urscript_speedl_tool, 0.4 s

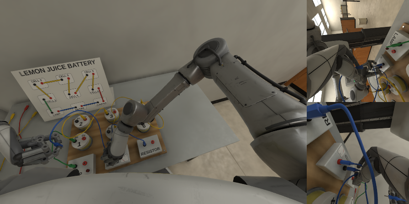R -200 522 102, -74 66 -10, 13 -1 -99, 6, tips 17 34 122, 18 66 124, 7 47 81, -11 44 71. L -313 390 103, 75 56 35, -42 0 91, 0, tips 18 -38 122, 19 -60 123, 7 -48 68, -11 -46 61. Base. Camera 618, 0 81 59, 100 0 0

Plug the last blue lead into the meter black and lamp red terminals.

speedl(in_tool([-0.002, -0.001, 0.001, 0.00, 0.00, 0.00]), a=5) # right
rq_move(251) # right
set_thumb([0.001, -0.003, 0.002]) # right
set_index([0.000, 0.003, 0.002]) # right
set_middle([-0.002, 0.000, 0.002]) # right
set_ring([0.000, -0.003, 0.004]) # right
speedl(in_tool([-0.001, 0.000, 0.001, 0.00, 0.00, 0.00]), a=5) # left
rq_move(254) # left
set_thumb([0.000, 0.000, 0.000]) # left
set_index([0.000, 0.000, 0.000]) # left
set_middle([0.000, 0.000, 0.000]) # left
set_ring([0.000, 0.000, 0.000]) # left
set_base([0.000, 0.000, 0.000])
